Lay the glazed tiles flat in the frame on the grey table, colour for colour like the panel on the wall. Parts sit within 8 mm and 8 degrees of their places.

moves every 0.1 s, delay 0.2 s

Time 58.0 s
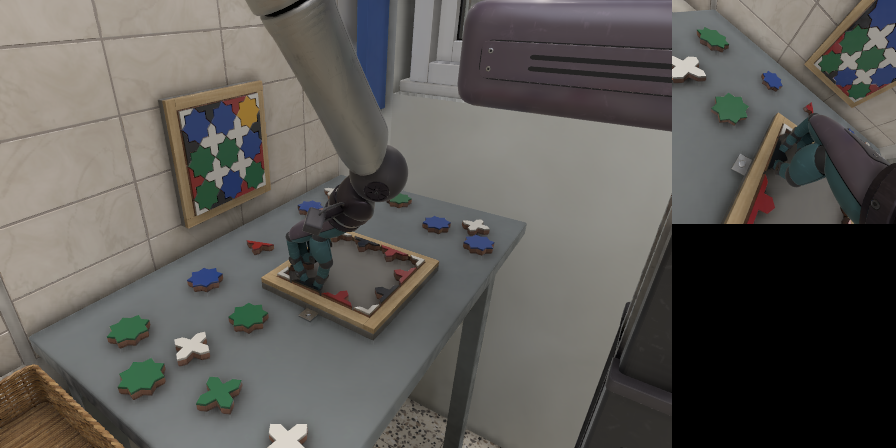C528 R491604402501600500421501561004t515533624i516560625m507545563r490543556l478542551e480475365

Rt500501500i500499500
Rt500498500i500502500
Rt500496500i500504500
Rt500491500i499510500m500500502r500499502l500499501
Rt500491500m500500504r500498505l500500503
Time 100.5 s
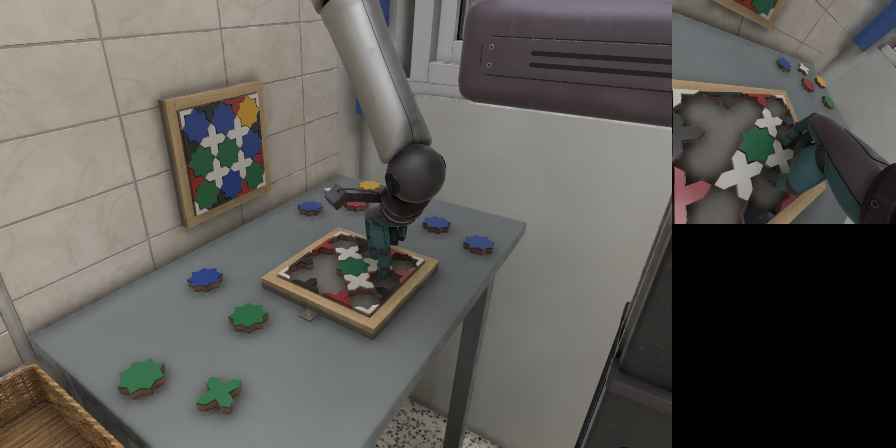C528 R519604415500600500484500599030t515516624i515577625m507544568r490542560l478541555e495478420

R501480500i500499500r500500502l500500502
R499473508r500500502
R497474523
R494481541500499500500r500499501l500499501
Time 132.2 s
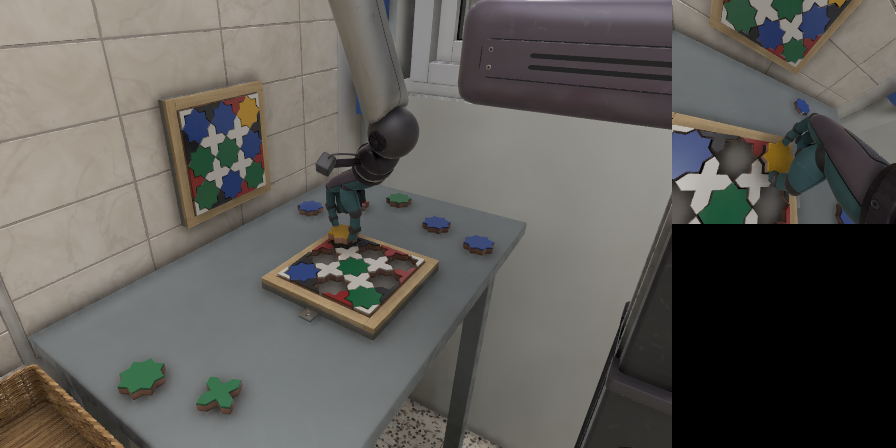C528 R505597435500600500448500585027t515517624i515573626m506545563r490543556l478542551e496463420

hold
R501501500
R501503500
R501506500
R501508500
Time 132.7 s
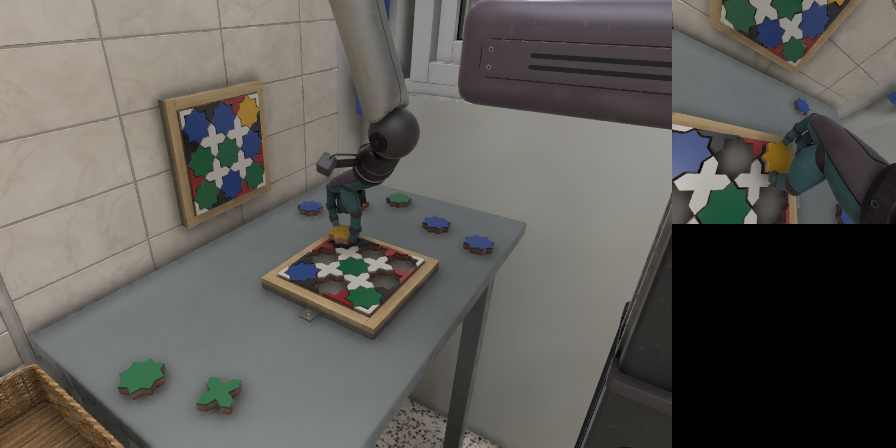C528 R505598435500600500448500585027t515517624i515573626m506545563r490543556l478542551e497463420

R501507500
Re497507496
hold
hold
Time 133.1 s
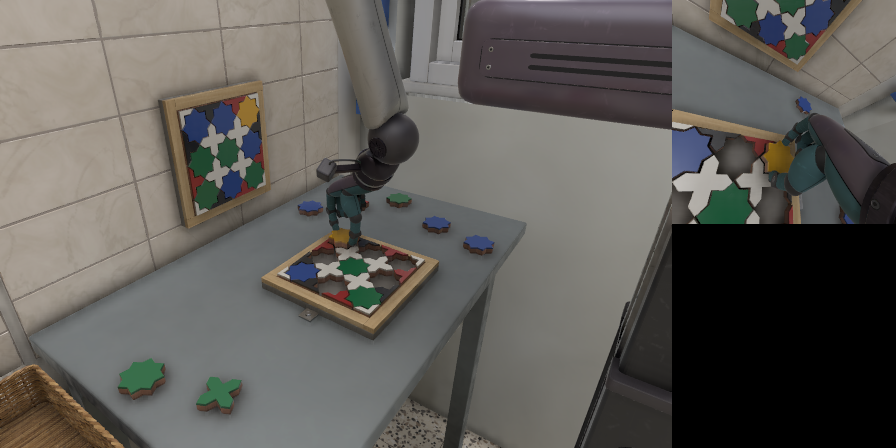C528 R505600435500600500448500585027t515517624i515573626m506545563r490543556l478542551e496465421

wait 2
Rt500511499i501488498
Rt500504500i500496500
Rt500499500i500501500
Rt500497500i500503500
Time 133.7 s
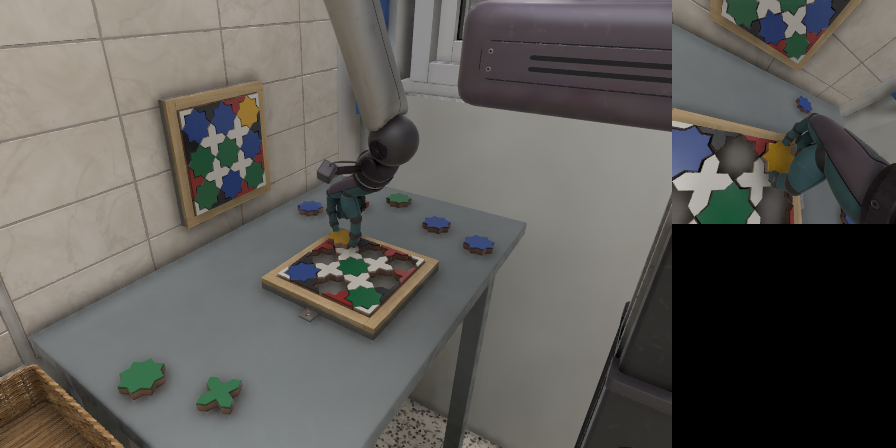C528 R505600435500600500448500585028t515516624i515574626m506545563r490543556l478542551e496466419

Rt500495500i500505500
Rt500490500i500512500m500499505r500498504l501498502
Rt500494500i500510500m500500506r500499503l501498503
Ri500505500m500500506r500498507l501498506
R502497502m500500506l500499505
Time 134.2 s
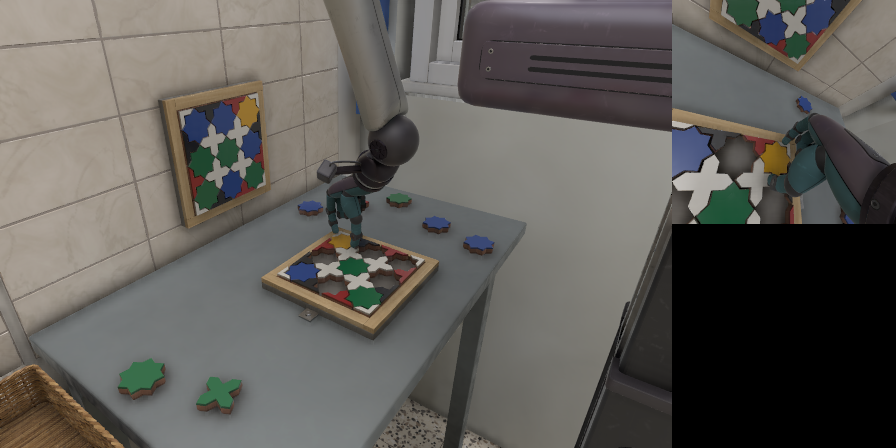C528 R505600435500600500448500585037t515510625i515580626m506544564r490542557l478541552e496466419

R507489510500502500500m500499505r500500504
R515480522500504500500t500501500r500500502l500500502
R524481537501506500500m500500502r500500502l501500502
R531487549501508500500
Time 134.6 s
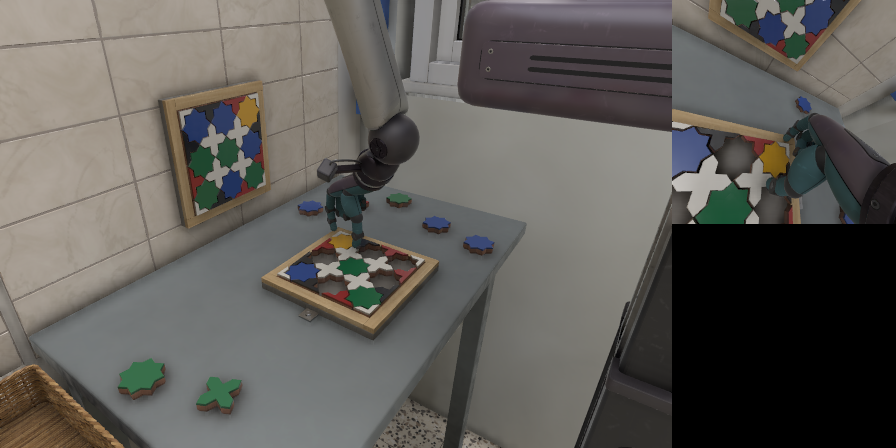C528 R505600436500600500448500585042t515507624i515586626m506544572r490540564l478539558e496465420

R536494555500508500500
R538497559500508500500r500500501
R540499559500508500500
R540499559500508500500
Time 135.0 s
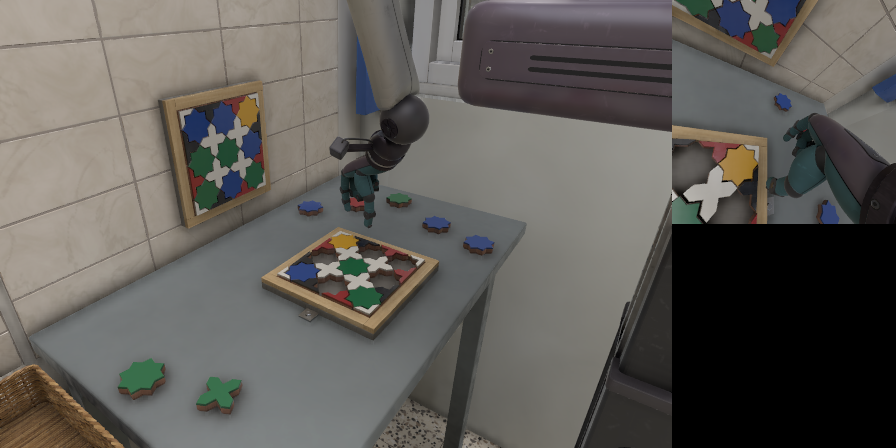C528 R513595449500600500454500589042t515508624i515586626m506544574r490540566l479539560e503460428

R540499560500509500500
R539499560500509500500
R539501559501508500500
R538505557501508500500
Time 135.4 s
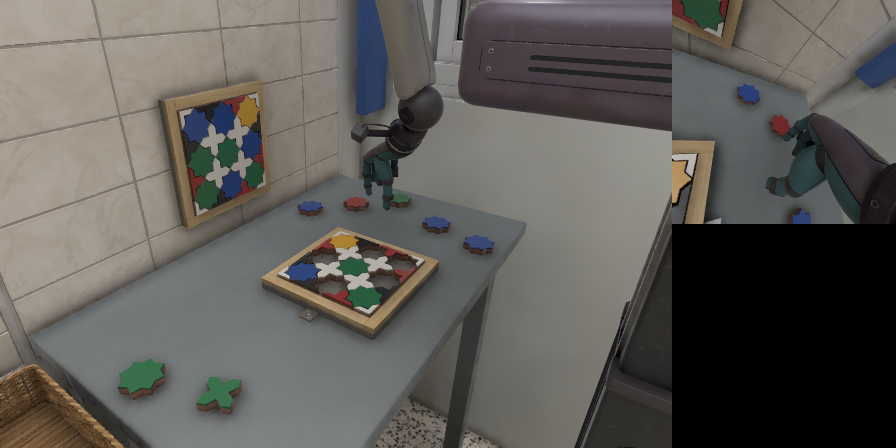C528 R525595468500600500462500593042t515508624i515586626m506544574r490540566l479539560e515459439

R531515547501507500500
R523523534500506500500
R514521519500504500500
hold
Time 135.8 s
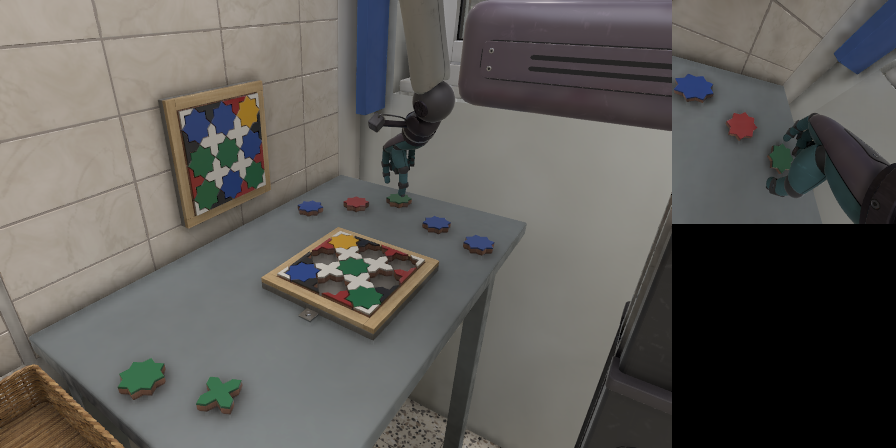C528 R536596486500600500471500596042t515508624i515586626m506544574r490540566l479539560e528461447

R503504503
hold
hold
hold
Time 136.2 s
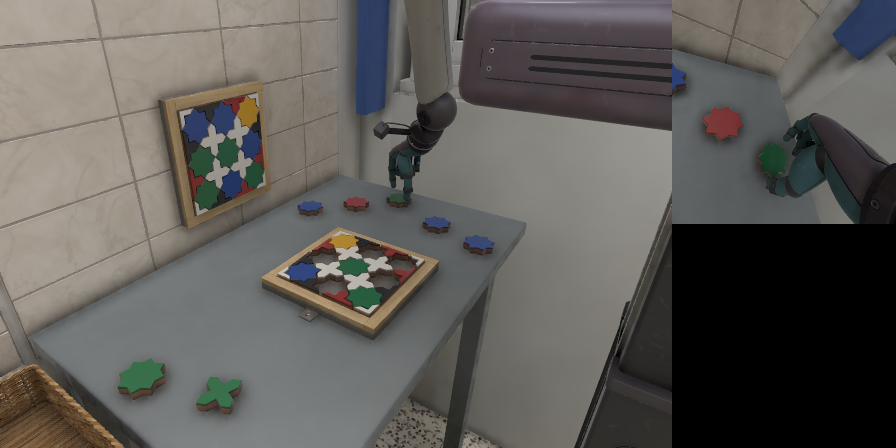C528 R539602491500600500474500597042t515508624i515586626m506544574r490540566l479539560e531466450

hold
hold
hold
R500499498
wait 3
R500508499500501500500t500504500i500498500
R500515499
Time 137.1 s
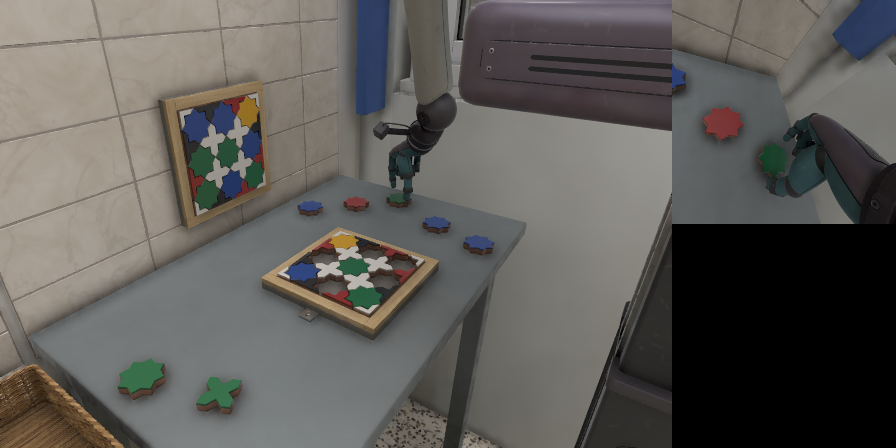C528 R539602491500600500474500597042t515508624i515586626m506544574r490540566l479539560e531466450

R500516499t500504500
Rt500504500i500498500
Ri500497500
Rt500503500
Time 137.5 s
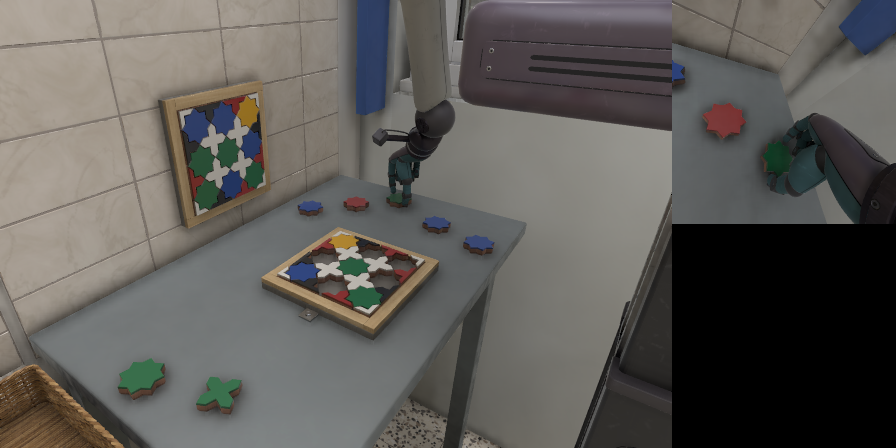C528 R539605491500600500475500597037t515511625i515584626m506544574r490540566l479539560e531469450

Rt500503500i500496500
Rt500503500i500495500
Rt500504500
R501500499t500504500i500494500
Rt501500500i500497499
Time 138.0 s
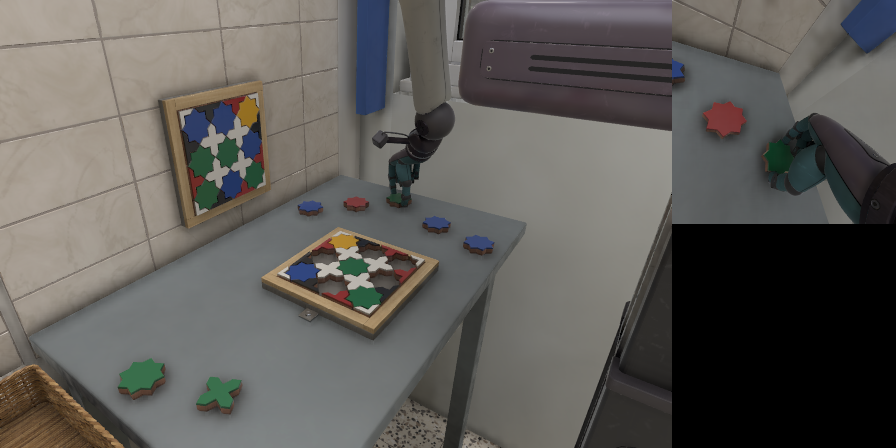C528 R539606491500600500475500597030t515516624i515579626m506544574r490540566l479539560e531470450

R501498499t501505499i501491498m500500499r500500499l500500499
R500489499t501512498i501487498m500500497r500500497l500500497
R500478498500499500500t501516497i502486497l501500497
R498468489500493500500m500500497r500500497e498471496
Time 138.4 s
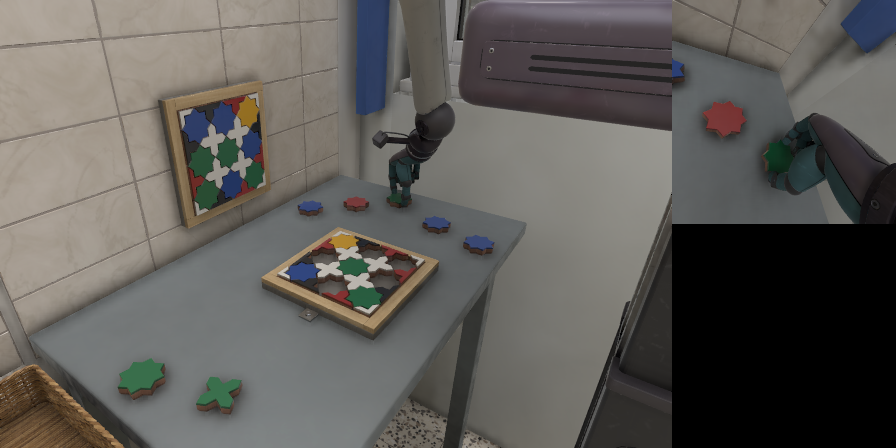C528 R539606491500600500475500597028t515516624i515575625m506544574r490540566l479539559e531471450

R497465476500487500500t501516497i502485497m500500497r500500497l501501497e499467495
R495473459500480500500m500500497
R493484446500477500500m500500497r500500497l500500498
R492493437500475501500t500515498m500500497r500501497l500500498
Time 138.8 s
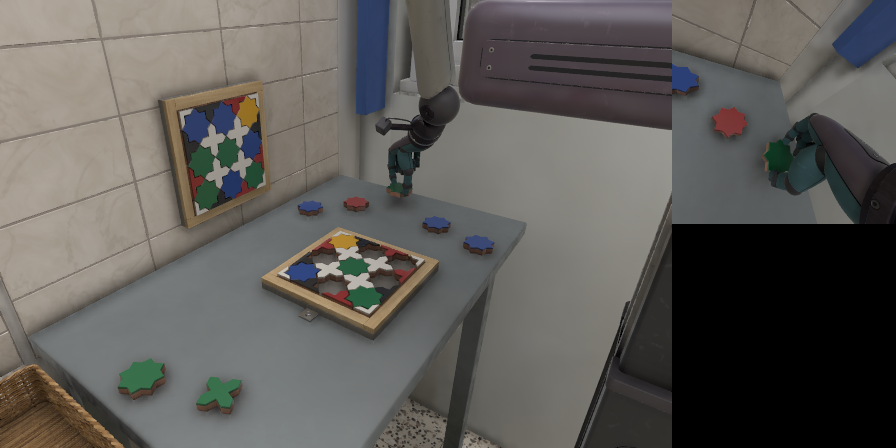C528 R538597487500600500467500594026t515518624i516575625m506544570r490540562l479540555e530463449

R491497433500474501500
R491499431500473501500m500500497r500501497l500501498
R491499431500473500500
R491499431499473500500
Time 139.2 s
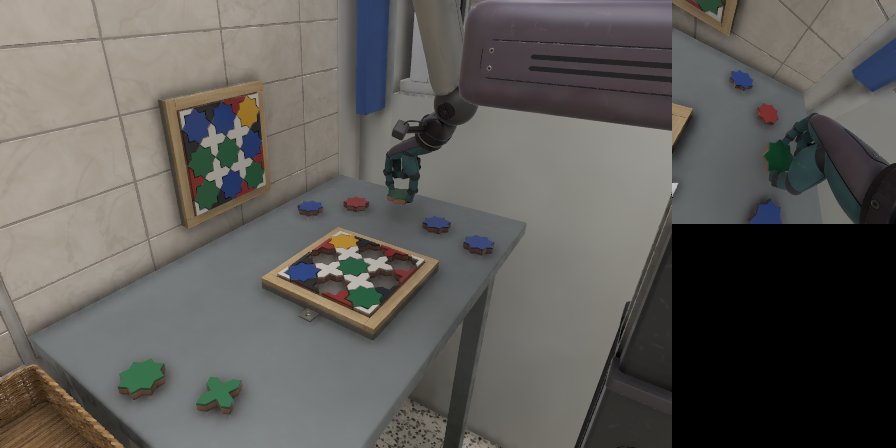C528 R536595469500600501443500582026t514518624i516575625m506544566r490541558l479540553e528460447

R491499432499474500500t502515497m500501498r500501499l500501499
R491500432499474501500
R491500432500474501500
R491500432500473501500e475522486
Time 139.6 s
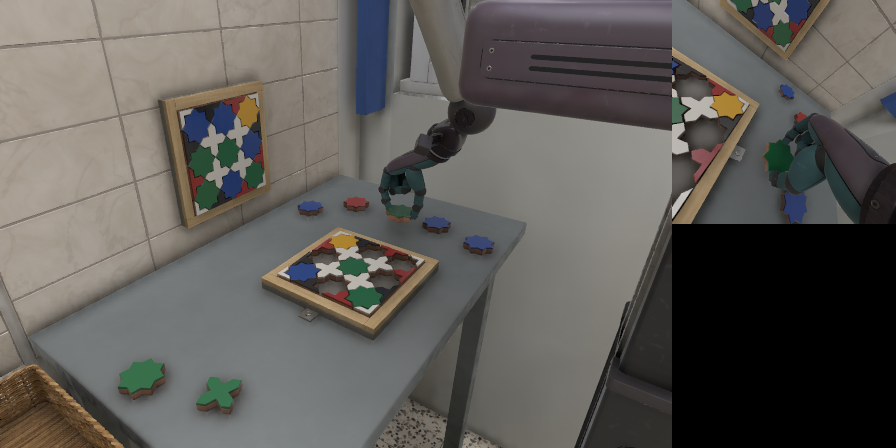C528 R533595447501600500422500563027t515518624i516575625m506544563r490542557l478541551e523464445

R492500433500474500500e472523482
R493505441500476500500
R495509453499480500500
R497509469499486500500
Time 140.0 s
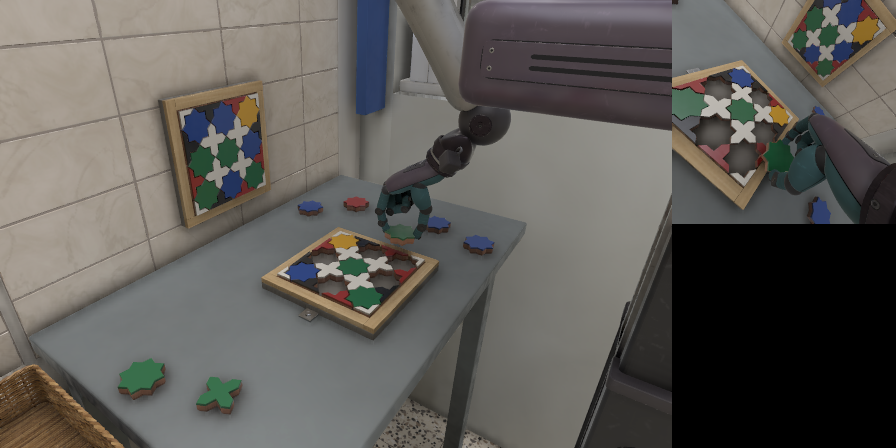C528 R531595426500600501408500538027t515518624i516575625m506545563r490542556l478541551e516470441

hold
hold
hold
hold
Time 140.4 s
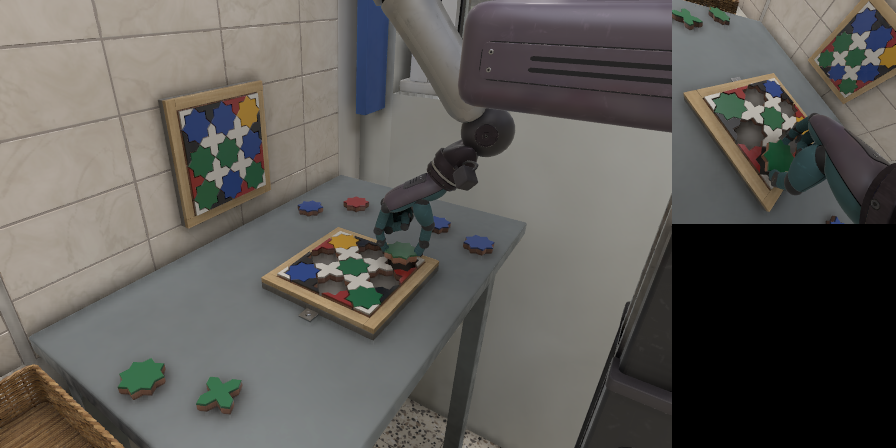C528 R530597417500600500403500524027t515518624i516575625m506545563r490542556l478541551e510476437

hold
hold
hold
R501500500
hold
R502500500
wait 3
R501502500
R501504500
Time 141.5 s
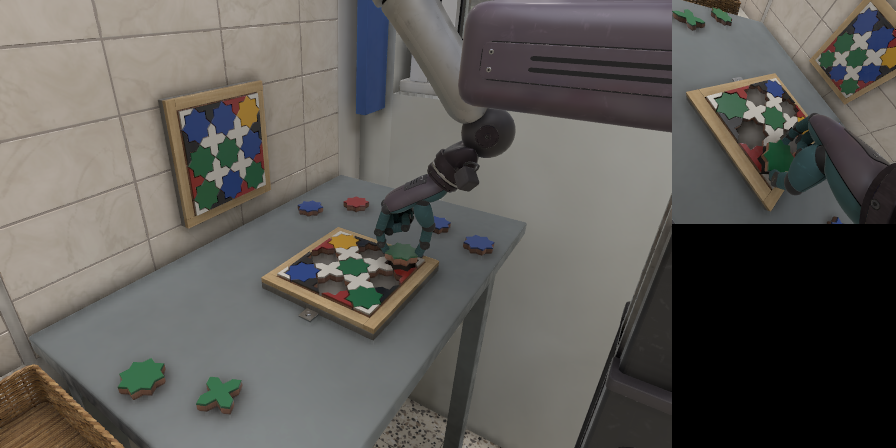C528 R530598417500600500403500523027t515518624i516575625m506545563r490542556l478541551e510477437

R501507500
R501508500
R501507500
hold
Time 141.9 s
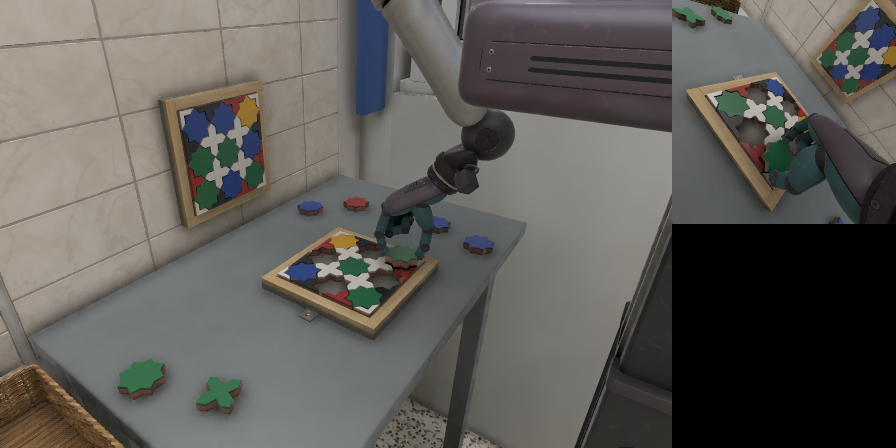C528 R530599417500600500403500523027t515518624i516575625m506545563r490542556l478541551e511478437

hold
hold
hold
Rt501511498i501489498r500501499
Rt500504500i500496500r500501500
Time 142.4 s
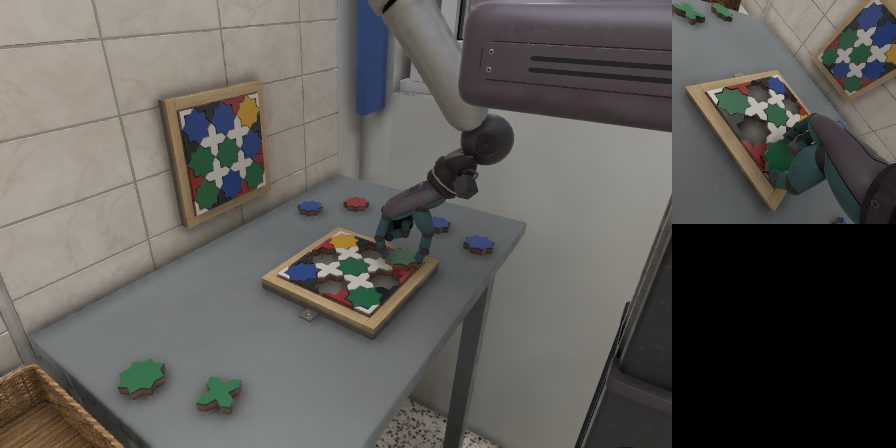C528 R530601417500600500403500523027t515517624i516575625m506545563r490543556l478541551e511480437

Rt500499500i500501500r500499500
Rt500497500i500503500r500499500
Rt500495500i500505500
Rt500490500i500510500m500499505r500499504l500500503
Rt500492500i500508500m500498507l500499503
Rt500496500m500498508r500499507l501498506
Ri500501500m500500506
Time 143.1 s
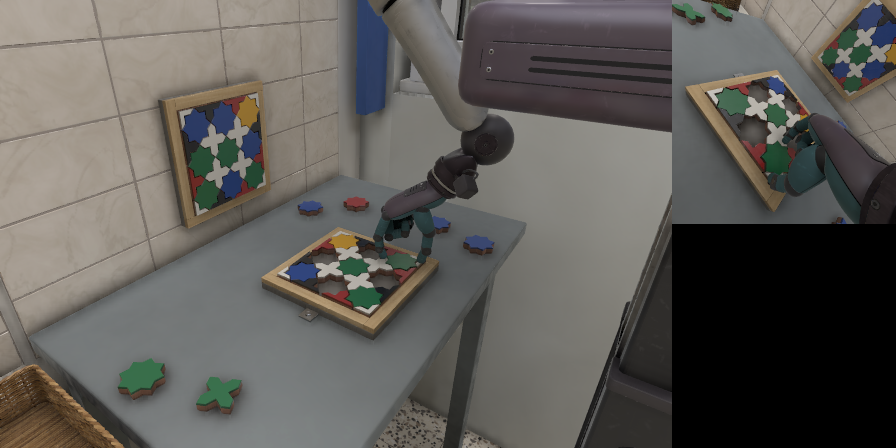C528 R530601417500600500403500523036t515512624i515581625m506544564r490541557l478541552e511480437

Rm500501504r500500504l500500503
R503497501l500500502
R513488506500502501500r500500502
R526479512500504501500m500500501
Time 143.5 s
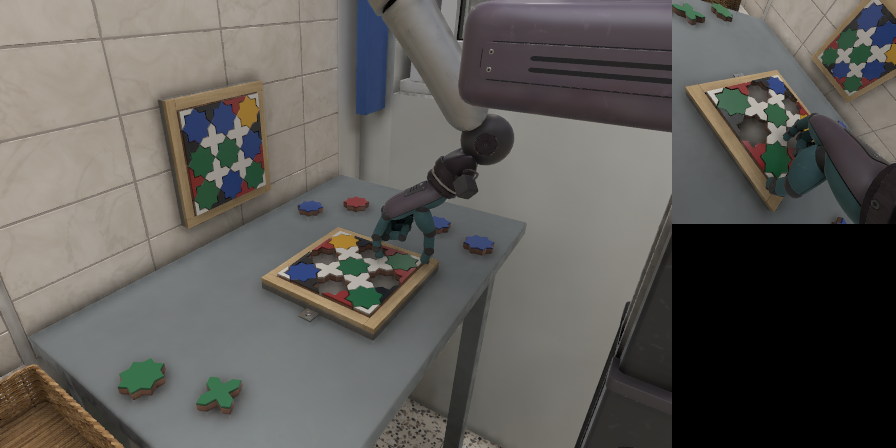C528 R530601417500600500403500523042t515508624i515586625m506543573r490540564l479539558e511480437

R542481521500506500500l500500501
R554487527500507500500
R563495531500508500500
R567498532500508500500
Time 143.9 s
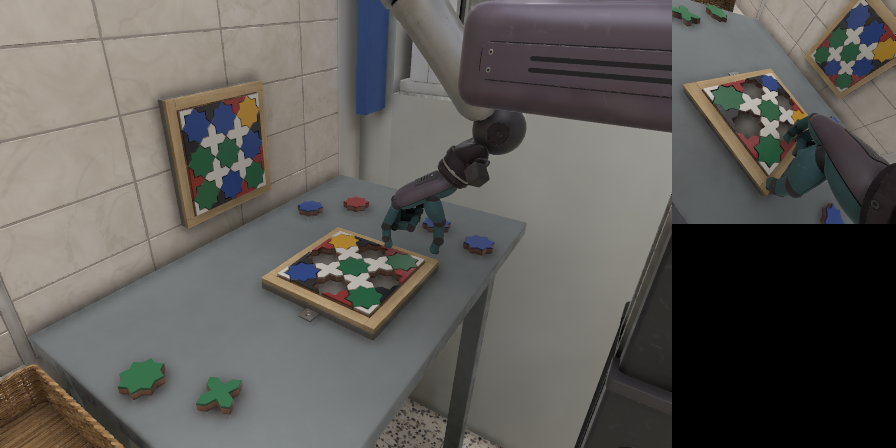C528 R536596420500600500404500527042t515508624i515586625m506543574r490540566l479539559e515477440

R568501533500508500500e546517522
R565506531500508500500
R554515526500507500500
R541524519500506500500
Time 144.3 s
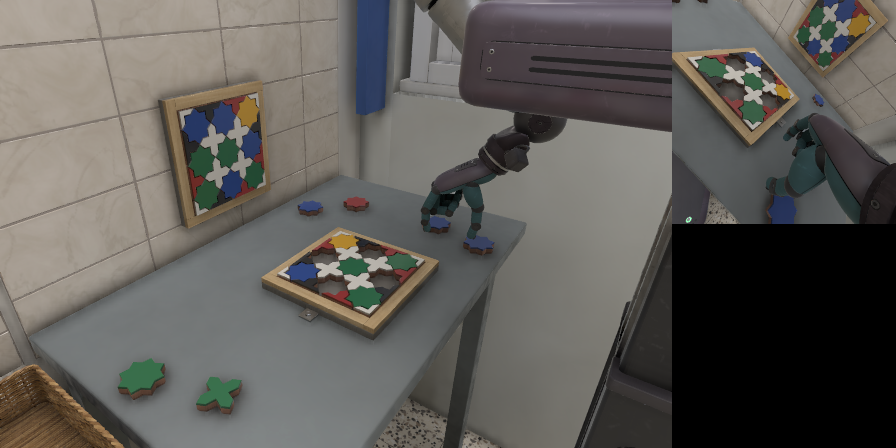C528 R555595431500600500406500535042t515508624i515586625m506543574r490540566l478539559e528481449

R525521511
hold
R505505501501501500500
hold
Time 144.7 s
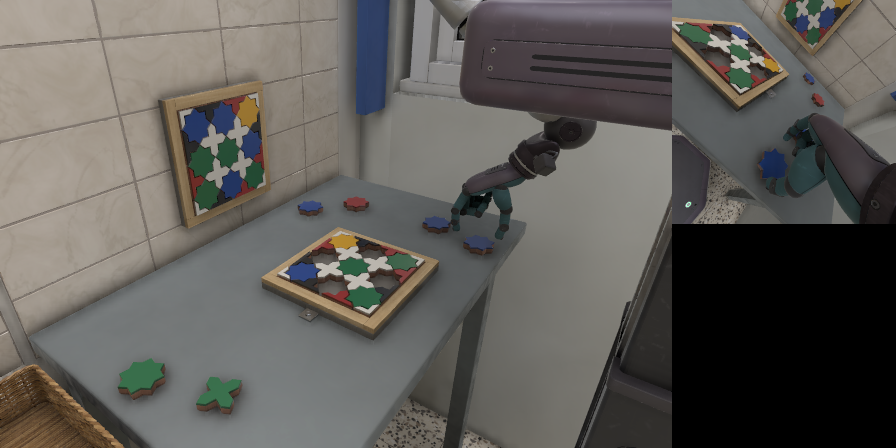C528 R570601438499600499409500541042t515508624i515586625m506543574r490540566l478539559e540488453

hold
hold
R500508499t500504500i500495500
R500515499
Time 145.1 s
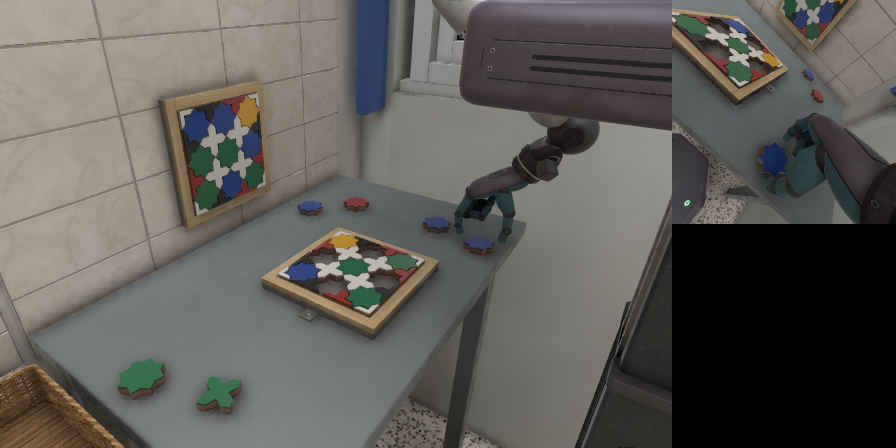C528 R571602439499600500409499542042t515508624i515586625m506543574r490540566l478539559e541489453

R500515499t500504500i500495500
R500510499t500504500i500495500
Ri500495500
R500502499500501499500t500503500i500495500
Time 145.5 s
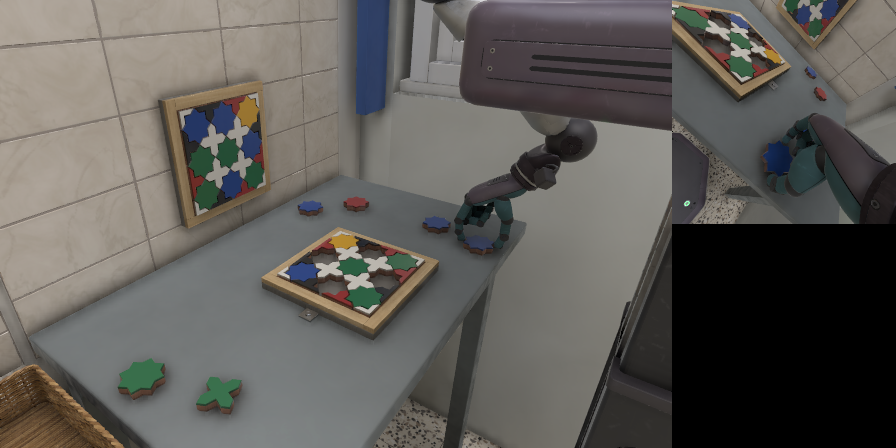C528 R571606439499600500409499542035t515512624i515581625m506543574r490540566l478539559e542491453

R501500499t500504500i500495500
Rt500504500i499495500
R501499500500500500500t500501500i500499500
R500498500t501506499i501494499m500500499r500500499l501500499
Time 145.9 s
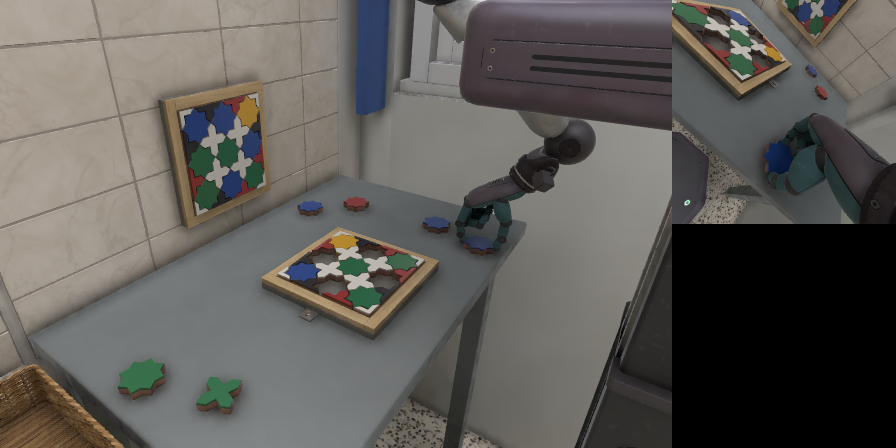C528 R571607439500600500409500542029t515515625i515575625m506543574r490540566l478539559e542492453

R500489499t501512498i502489498m500500497r500500497l501500497
R498478498t501514498i501486497
R489468492500498500500m500500497r500500497
R477466484500496500500t500515498i501485497m500500497r500500497l500500498
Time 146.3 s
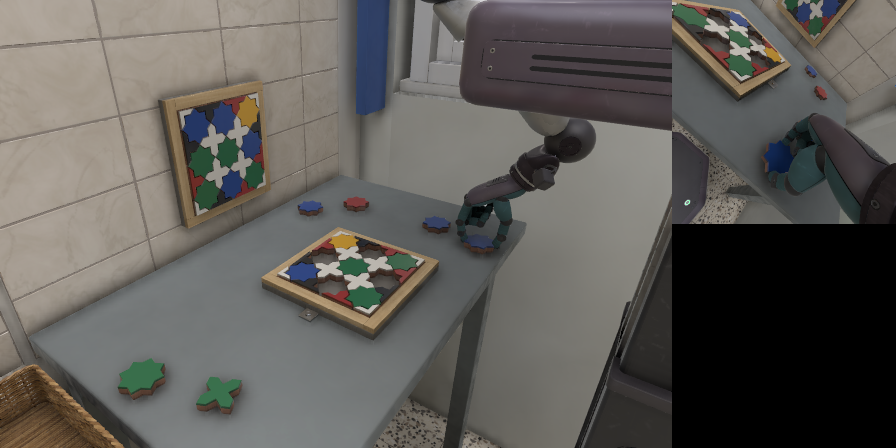C528 R571605439500600500409500542027t515517624i516574625m506544572r491540564l479540558e542491453

R462474473500495500500t501515498m500500497l500500498e464477490
R449484465500494500500m500500497r499500497l500500498e459485484
R442493460500494500500m500500497r499500497l500501498e455488481
R439497458500493500500
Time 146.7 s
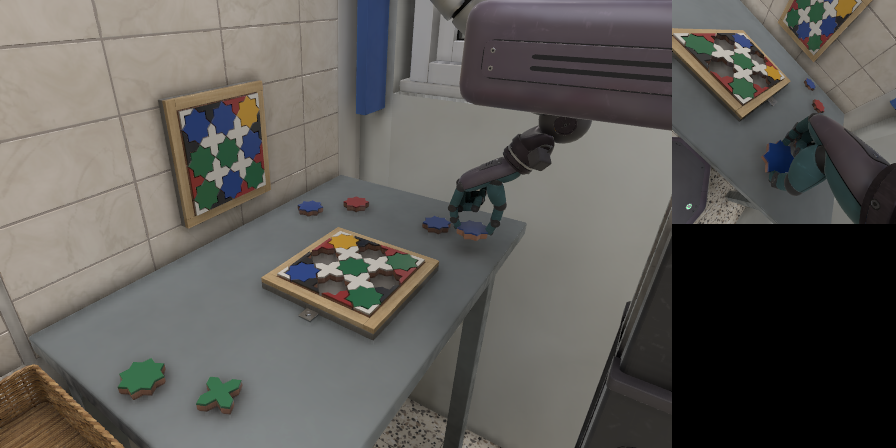C528 R564596434500600500408500539027t515517624i515574625m506544569r491540561l479540555e536484452

R438499457500493500500m500500497r500501498l500501498
R438499456500493501500
R438499456500493501500
R440500457500494500500m500501498r500501498l500501498
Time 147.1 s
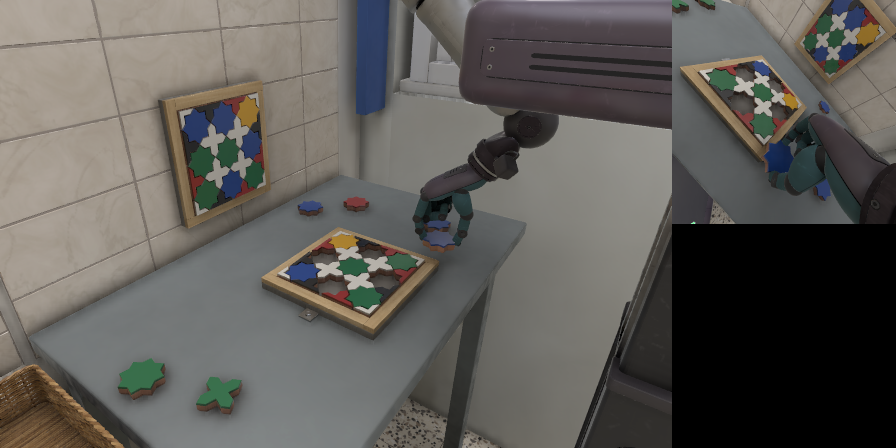C528 R544595421501600500405500532027t515517624i515574625m506544565r490541558l478541553e522480445

R447505462500494500500
R457509469499495500500
R472508480t500515497r500502499
R485505489
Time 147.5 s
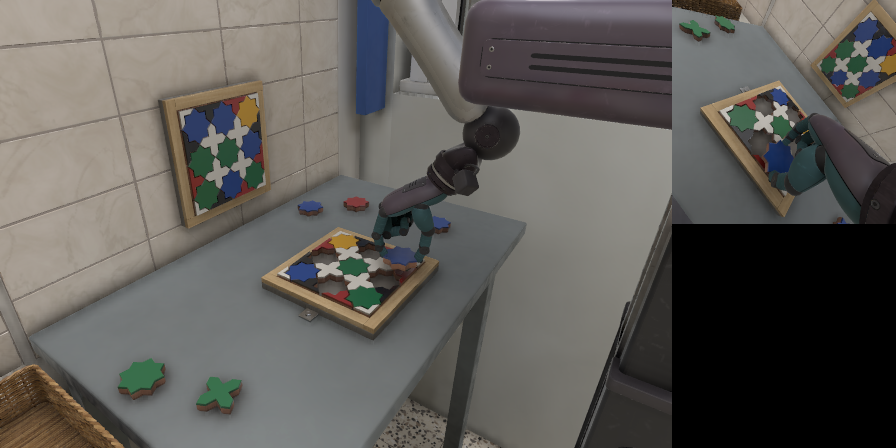C528 R526596408500600501403500526027t515517624i515574625m506545563r490542556l478542551e510477436

hold
hold
hold
hold
